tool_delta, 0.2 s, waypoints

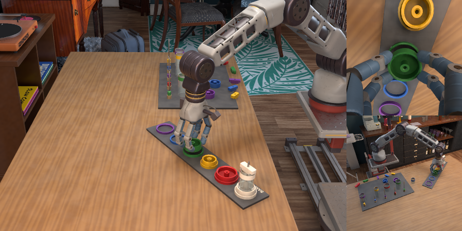R 70 727 1155, -1 100 1, -66 0 -75, 35, tips 19 -24 146, 18 27 146, -18 28 146, -18 -26 146. Base. Camera 772, 1 48 88, 100 -1 0

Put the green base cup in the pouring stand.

R500498504499500500485t500512496i500485496m500483495r500516495 B500500500
